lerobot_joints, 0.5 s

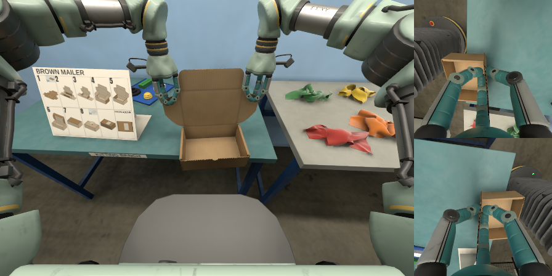R joints 116 24 -107 68 -105 119 29, 570 -174 213, -7 -1 -100, -89 46 6, 4, tips 0 -14 148, 7 3 148, -6 6 148. L joints 122 21 -117 75 -88 107 46, 547 141 212, -8 0 -100, 82 58 -6, 4, tips 0 14 148, 8 -4 147, -6 -6 148. Torso joints 256. Base. Head 0 47. Camera 106 0 490, 68 0 -74, 0 -100 0
{"right_j1.pos": 115.6, "right_j2.pos": 23.6, "right_j3.pos": -106.6, "right_j4.pos": 68.1, "right_j5.pos": -104.5, "right_j6.pos": 119.3, "right_j7.pos": 28.7, "right_grip.pos": 3, "right_thumb_x.pos": 0.0, "right_thumb_y.pos": -14.3, "right_thumb_z.pos": 147.9, "right_index_x.pos": 7.3, "right_index_y.pos": 3.3, "right_index_z.pos": 147.7, "right_middle_x.pos": -5.6, "right_middle_y.pos": 5.8, "right_middle_z.pos": 148.2, "left_j1.pos": 122.2, "left_j2.pos": 20.9, "left_j3.pos": -117.1, "left_j4.pos": 74.6, "left_j5.pos": -88.4, "left_j6.pos": 107.1, "left_j7.pos": 46.0, "left_grip.pos": 3, "left_thumb_x.pos": 0.0, "left_thumb_y.pos": 13.7, "left_thumb_z.pos": 147.8, "left_index_x.pos": 7.7, "left_index_y.pos": -3.9, "left_index_z.pos": 147.5, "left_middle_x.pos": -5.6, "left_middle_y.pos": -6.1, "left_middle_z.pos": 147.8, "t1.pos": 255.6, "forward.pos": 0.0, "left.pos": 0.0, "turn_left.pos": 0.0, "pan.pos": 0.1, "tilt.pos": 47.1}

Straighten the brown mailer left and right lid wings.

{"right_j1.pos": 114.6, "right_j2.pos": 24.6, "right_j3.pos": -100.9, "right_j4.pos": 76.4, "right_j5.pos": -107.2, "right_j6.pos": 119.4, "right_j7.pos": 74.8, "right_grip.pos": 22, "right_thumb_x.pos": 0.0, "right_thumb_y.pos": 16.6, "right_thumb_z.pos": 128.7, "right_index_x.pos": -22.8, "right_index_y.pos": -13.6, "right_index_z.pos": 119.4, "right_middle_x.pos": 24.5, "right_middle_y.pos": -14.1, "right_middle_z.pos": 118.8, "left_j1.pos": 123.9, "left_j2.pos": 19.7, "left_j3.pos": -116.3, "left_j4.pos": 80.3, "left_j5.pos": -86.5, "left_j6.pos": 103.0, "left_j7.pos": 91.7, "left_grip.pos": 21, "left_thumb_x.pos": 0.0, "left_thumb_y.pos": -15.8, "left_thumb_z.pos": 129.4, "left_index_x.pos": -23.4, "left_index_y.pos": 13.1, "left_index_z.pos": 119.2, "left_middle_x.pos": 23.6, "left_middle_y.pos": 13.5, "left_middle_z.pos": 120.0, "t1.pos": 255.7, "forward.pos": -0.1, "left.pos": -0.1, "turn_left.pos": 0.0, "pan.pos": 0.1, "tilt.pos": 47.1}
